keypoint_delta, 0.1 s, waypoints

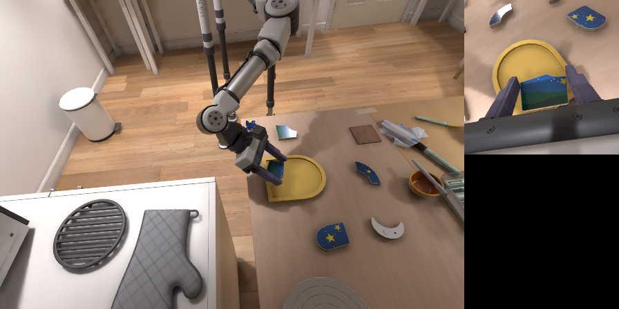R 77 532 361, 73 64 -25, -30 -3 -95, 68. Base. Camera 603, -7 78 62, 100 9 0

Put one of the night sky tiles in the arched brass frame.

R499504507492499524523501536
